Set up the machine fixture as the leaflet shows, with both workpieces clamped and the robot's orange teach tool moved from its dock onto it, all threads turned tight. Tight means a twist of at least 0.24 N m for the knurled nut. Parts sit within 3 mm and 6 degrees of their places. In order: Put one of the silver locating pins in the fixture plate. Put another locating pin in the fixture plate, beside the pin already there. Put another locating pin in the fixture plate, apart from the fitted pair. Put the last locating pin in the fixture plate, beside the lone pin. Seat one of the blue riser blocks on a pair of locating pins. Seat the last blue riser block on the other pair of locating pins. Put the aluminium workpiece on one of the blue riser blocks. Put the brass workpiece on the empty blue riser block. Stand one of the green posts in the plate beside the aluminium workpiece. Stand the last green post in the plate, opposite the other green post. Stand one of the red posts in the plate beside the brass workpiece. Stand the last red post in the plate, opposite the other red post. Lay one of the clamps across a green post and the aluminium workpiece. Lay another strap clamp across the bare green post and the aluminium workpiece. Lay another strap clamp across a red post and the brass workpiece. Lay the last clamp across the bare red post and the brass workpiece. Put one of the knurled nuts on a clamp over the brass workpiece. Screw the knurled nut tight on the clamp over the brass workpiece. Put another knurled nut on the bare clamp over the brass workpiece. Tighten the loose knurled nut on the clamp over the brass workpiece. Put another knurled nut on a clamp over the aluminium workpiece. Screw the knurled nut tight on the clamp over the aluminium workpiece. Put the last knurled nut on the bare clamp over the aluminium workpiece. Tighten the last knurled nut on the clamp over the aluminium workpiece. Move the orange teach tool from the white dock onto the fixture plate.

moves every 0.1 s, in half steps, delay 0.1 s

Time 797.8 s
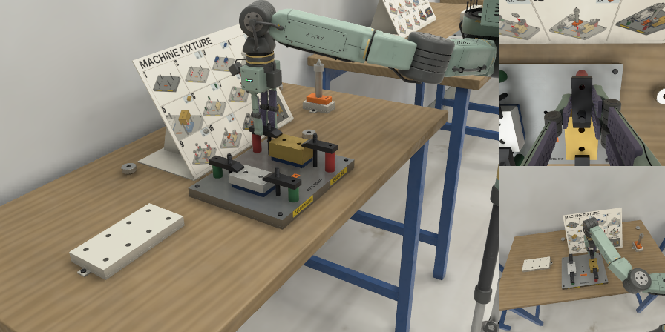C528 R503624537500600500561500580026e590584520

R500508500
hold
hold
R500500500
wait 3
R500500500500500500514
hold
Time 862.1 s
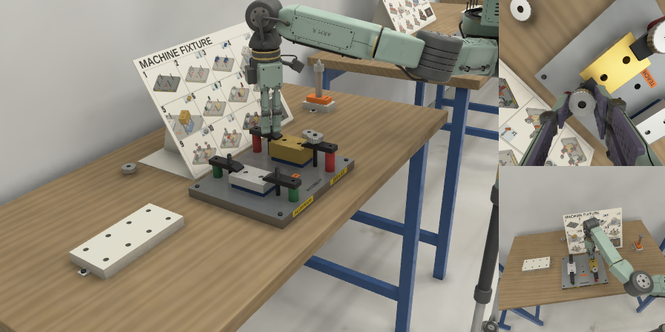C528 R506621534499600500522500402035e593582517

hold
R500500500501492499500
R500500500501464499500
R500500500500432500500
R500500500500406500500
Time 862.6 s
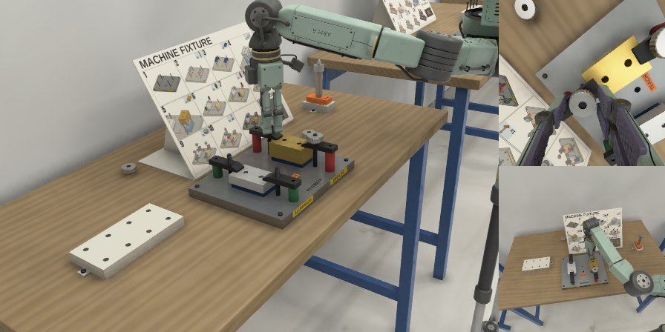C528 R507621534500600500532500405042e593582517

R500500500500392500500
R500500500500384500500
R500498500500384500500
R501500499500382500500
R500500500500384500500
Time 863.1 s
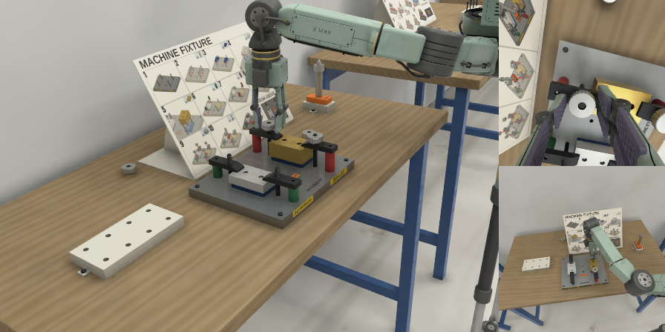C528 R507621535500600500595500470042e593580518

R500500500500384500500
R500498500500386500500
R500500500500384500500
R500500500500384500500
R500500500500382500500
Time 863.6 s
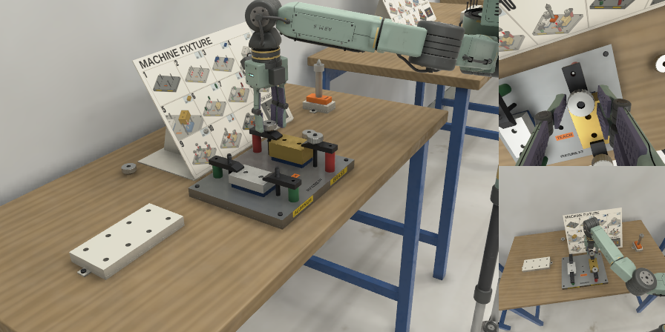C528 R507621534500600500574500567042e594577518

R500500500500386500500
R500500500500386500500
R499500499499384501500
R500498500499382501500
R501500499501384501500
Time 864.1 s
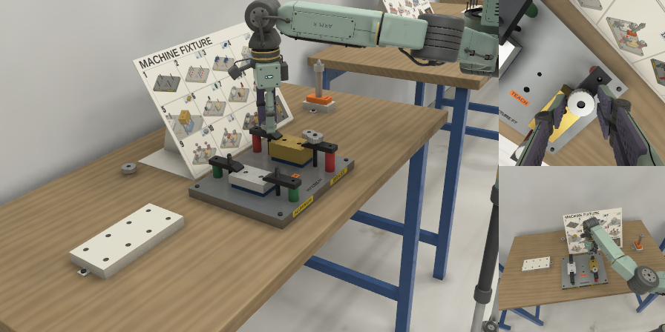C528 R507621534500600500479500598042e594573519

R500500500501384501500
R500500500500386500500
R500500503500384500500e500494503
R500500500500386500500
R500500500500382500500
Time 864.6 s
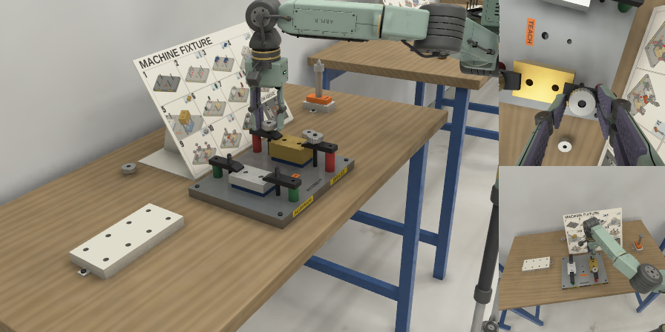C528 R507621535500600500405500532042e595570520

R500500500500384500500e499506499
R500500500501396501500
R499502499501412501500
R501498499500446500500
hold
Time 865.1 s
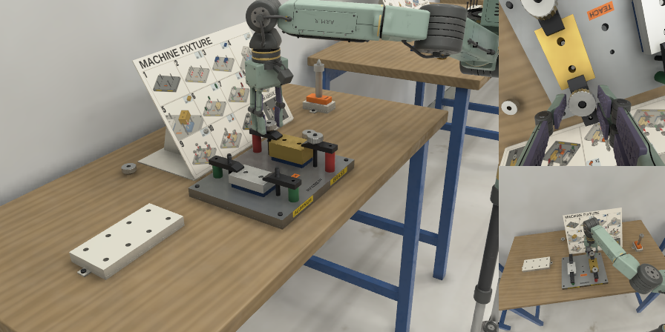C528 R507621534500600500419500442042e596569520

R500500500
R500502500500500500489
hold
R500500500
hold
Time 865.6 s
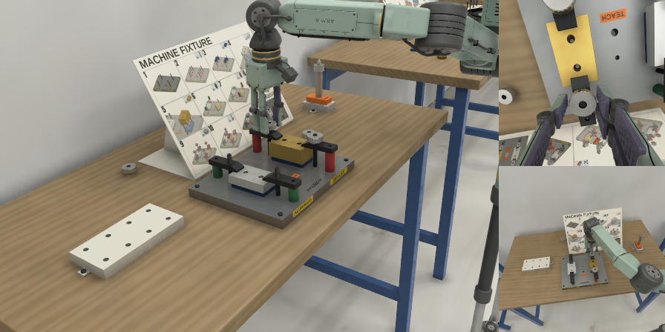C528 R507621534500600500425500434036e596569520

R500500500500506500500
R500500500500534500500
R500500500500568500496
R501500501500596500500
R501500501499610499500
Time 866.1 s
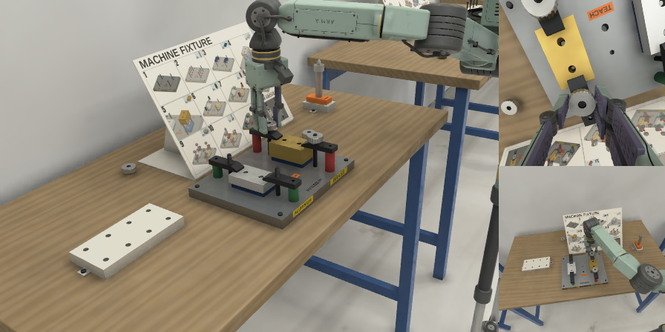C528 R507621534499600500411499454034e596570520

R500500500499616499500
R500500500500616500500
R500500500501614499500
R500500500501616499500
R501500501500616500500
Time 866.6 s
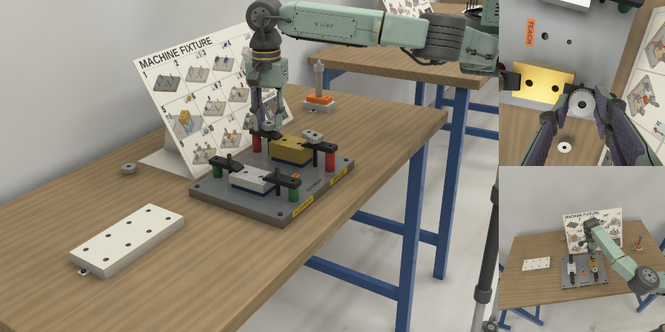C528 R507621534500600500414500551034e595574519

R500500503500618500500
R500500503500616500500
R500500503500618500500
R500500503500618500500
R500500503500618500500
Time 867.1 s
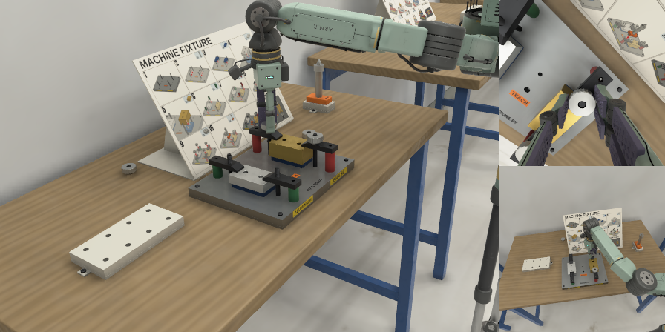C528 R507621534500600500499500600034e594577518

R500500503500616500500
R500500503500616500500
R500500503500616500500
R500500503500616500500
R500500503500618500500
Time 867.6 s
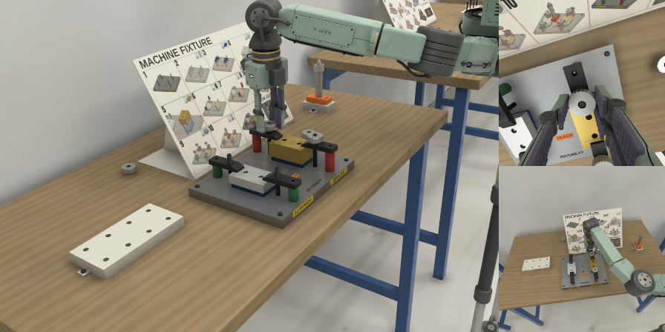C528 R507621534500600500586500551034e593580518

R500500503500618500500
R501500501500616500500e503492500
R501500501500618500500
R501500501499614499500
R501500501499614499500
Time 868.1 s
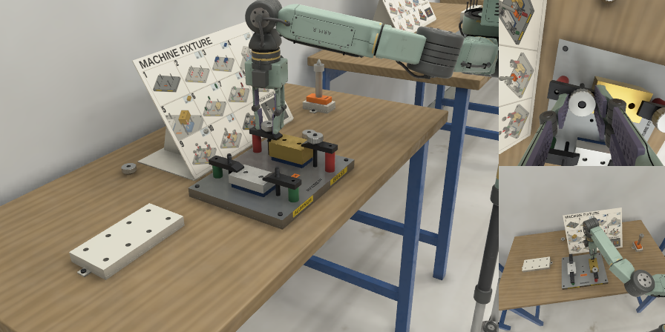C528 R506621534499600500587500451034e593580518

R501500501500606500500
R501500501500588500500
R501500501500554500500
hold
hold
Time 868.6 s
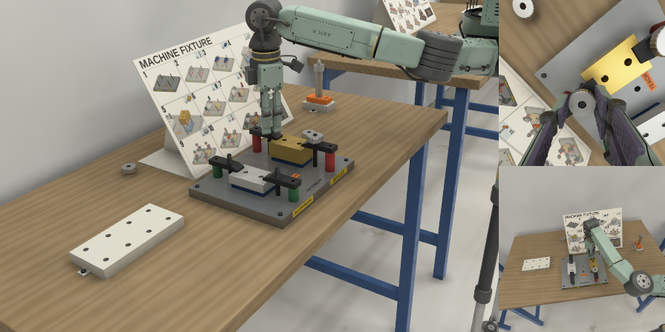C528 R506621534499600500524500403034e593582517

hold
R501500501500500500510
R501500501499500499508
hold
hold
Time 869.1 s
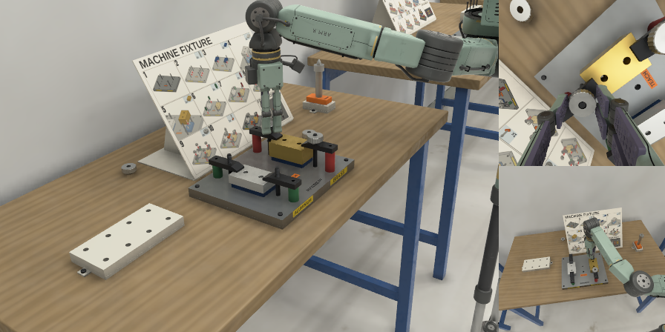C528 R507621534500600499522499402042e593582517

R500500500501480499500
R500500500501448501500
R500500500501416501500
R500500500500396500500
R500500500500388500500
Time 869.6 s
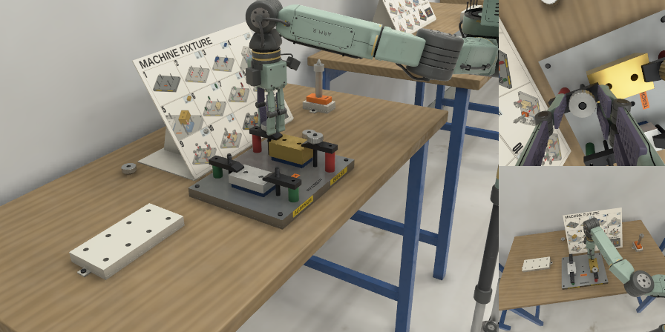C528 R507621534500600500568500427042e593581518

R500500500500386500500
R501500499500382500500
R500498500500384500500
R500500500500384500500
R500500500501386501500
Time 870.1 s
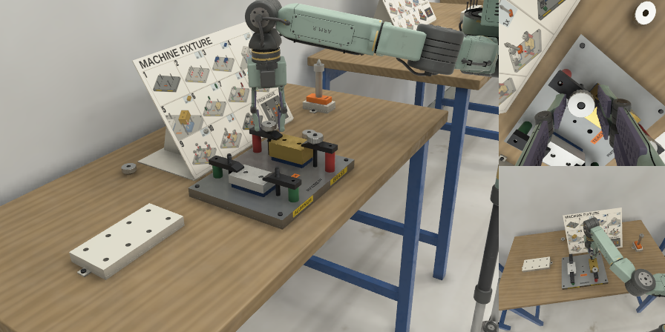C528 R507621534500600500599500512042e593579518

R499500499501386501500
R500498500500384500500
R500500500500386500500
R500500500500382500500
R501500499500384500500
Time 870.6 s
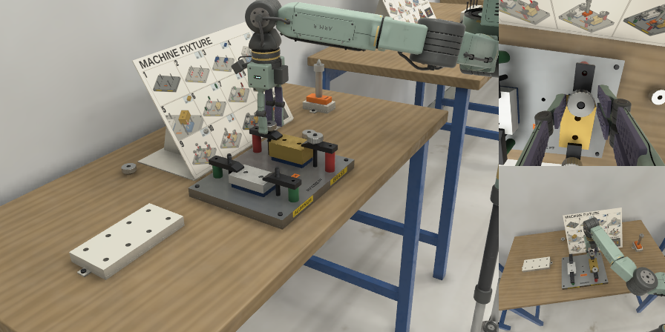C528 R507621534500600500530500595042e594575519

R500500500500386500500
R500500500500384500500
R500500500500384500500
R500500500500384500500
R500500500500386500500
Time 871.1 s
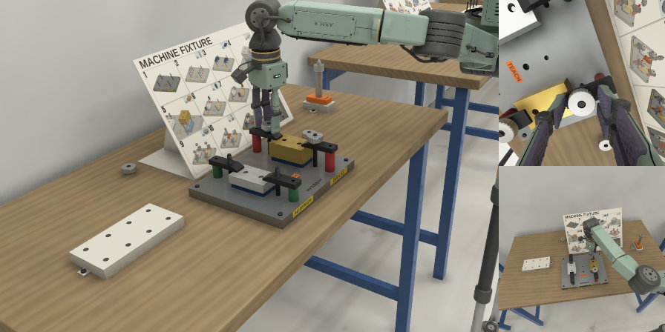C528 R507621534500600500442500581042e595572519

R500498500500382500500
R500500500500382500500e503498500
R500500500500386500500
R500500500500384500500e503496500
R500498500499388501500e500506497
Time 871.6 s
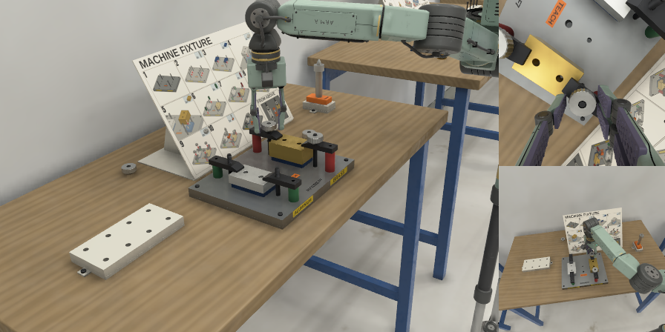C528 R507621534500600500400500491042e595570520

R500500500500400500500
R500502500500428500500
R500500500500466500500
hold
hold
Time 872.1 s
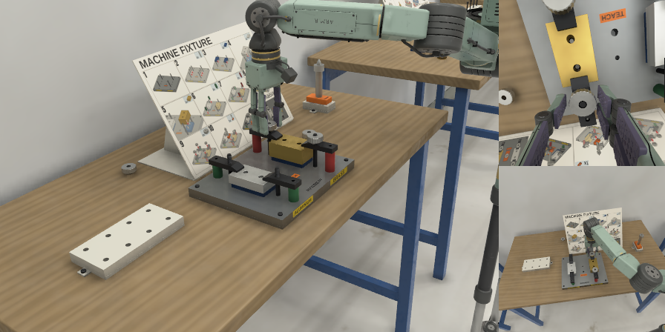C528 R507621534500600500425500434042e595569520

R500500500500500500488
hold
hold
hold
hold
hold
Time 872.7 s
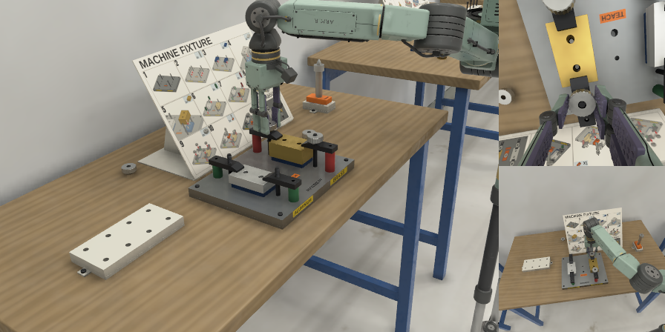C528 R507621534500600500425500434034e595569520

R500500500500520500500
R500500500500552500500
R500500500500584500500
R501500501500602500500
R501500501500612500500
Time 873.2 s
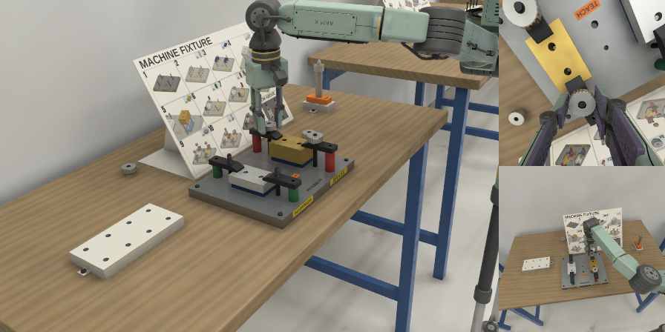C528 R507621534500600500404500471034e595571520

R501500501500614500500
R500500500501616499500
R500500503501618499500
R500500503500616500500
R500500503500616500500
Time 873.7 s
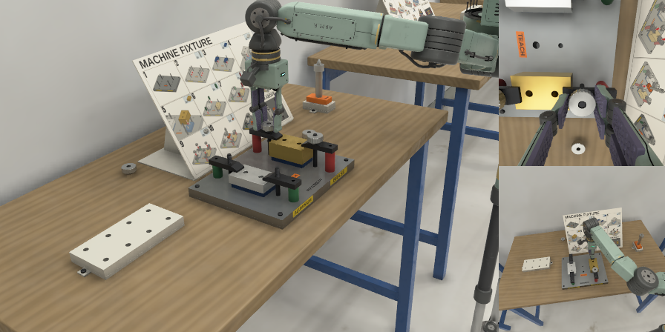C528 R507621534500600500426500567034e594575519

R501500501500616500500
R500500503500618500500
R500500503500618500500
R500500503499616499500
R500500503499616499500
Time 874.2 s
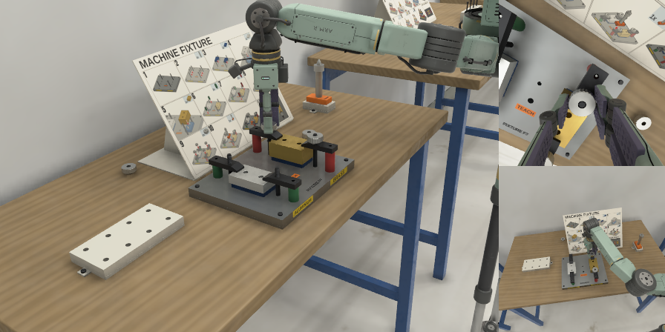C528 R507621534500600500530500595034e594579518

R500500503500618500500
R500500503500618500500
R501500501500616500500
R501500501500618500500
R501500501501616499500
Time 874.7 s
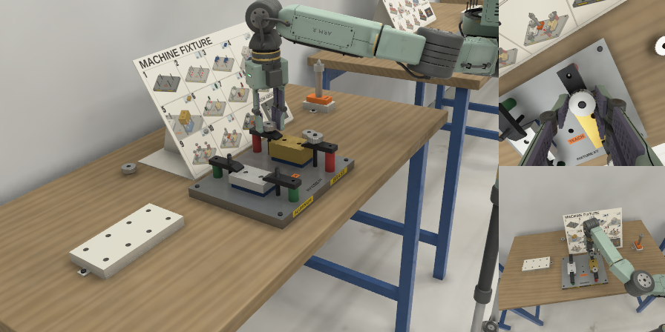C528 R506621534499600500595501532034e593581517

R501500501499616499500e499496501
R501500501499616499500
R501500501500614500500
R501500501501618499500
R501500501500612497500
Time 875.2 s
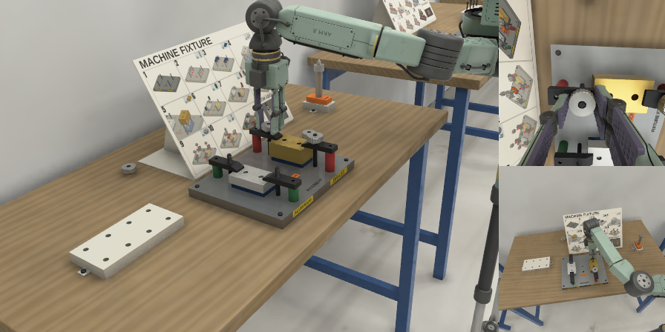C528 R506621534499600500575500434034e593581517

R501500501499600499500
R501500501500572500500
R501500501500534500500
hold
hold
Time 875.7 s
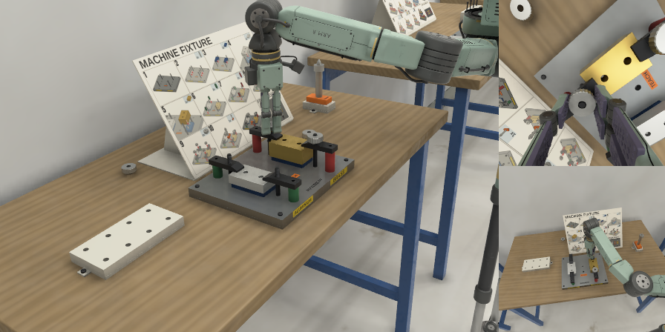C528 R506621534500600500523500403034e593583517

R501500501500500500510
R501500501500500500508
hold
hold
R500500500500494500500
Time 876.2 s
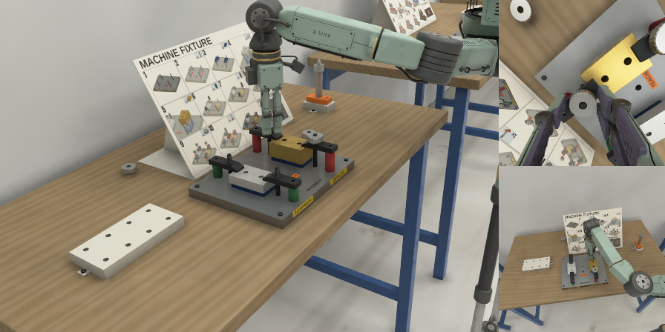C528 R507621535499600500522500402043e593583517

R500500500500466500500
R500500500500432500500
R500500500500404500500
R500500500500392500500
R499500499500386500500
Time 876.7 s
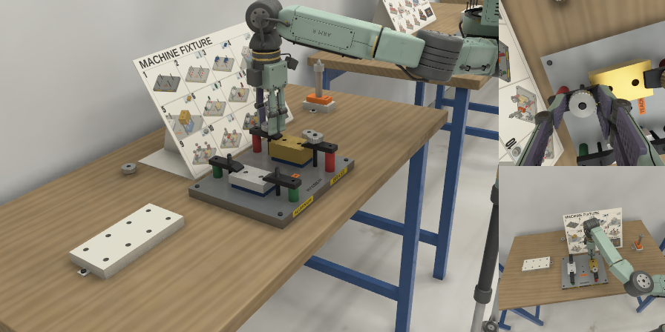C528 R507621535500600500568500427042e593582517

R499500499501384501500
R500500500501384501500e504484502
R503500500500384500500
R500498500500384500500
R500500500500384500500
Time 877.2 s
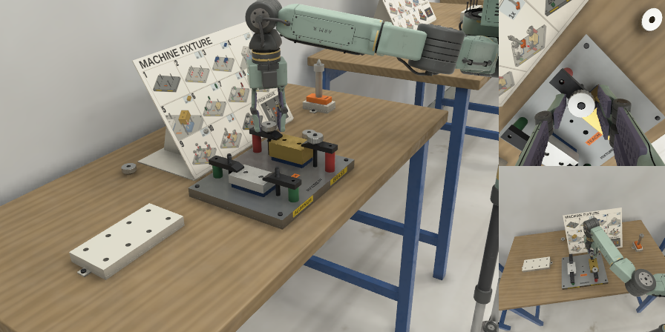C528 R507621534500600500598500522043e594579518

R500500500500384500500
R500500500501386501500
R500500500501384501500
R500500500500382500500
R500500500500384500500
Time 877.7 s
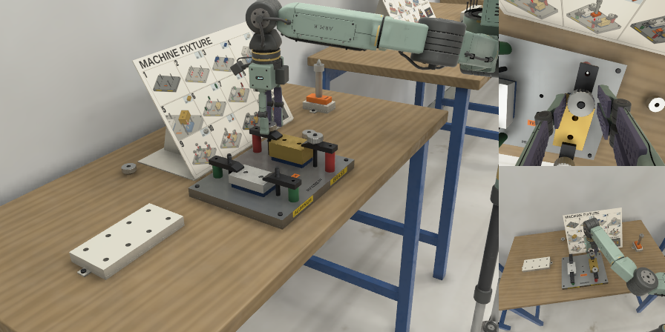C528 R507621534500600500531500595043e594576518

R500500500500382500500
R501500499500386500500
R500498500500382500500
R500500500500382500500
R500500500500386500500
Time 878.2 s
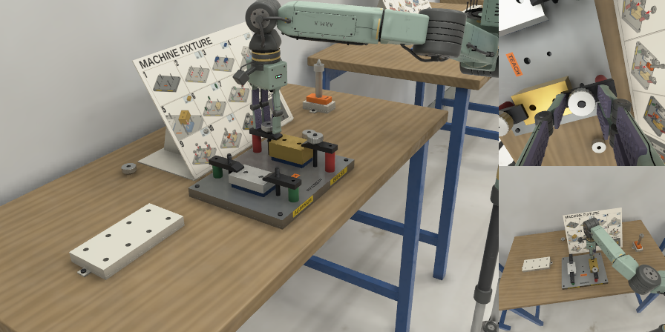C528 R507621534500600500426500567043e595571520

R500500500500386500500e501494501
R500498500500384500500e501502499
R500500500500382500500
R500500500500386500500e500494503
R499500501499398501500e500506497
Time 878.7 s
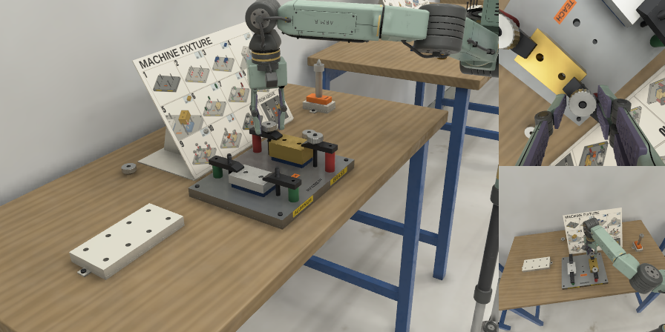C528 R507621534500600500402500480042e595570520

R500500500500414500500
R500502500500446500500
R500500500
hold
R500500500500500500488
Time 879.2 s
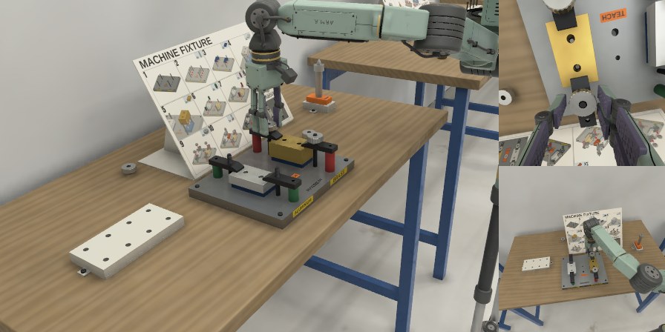C528 R507621534500600500425500434043e595570520

hold
hold
hold
R500500500500506500500
R500500500500534500500
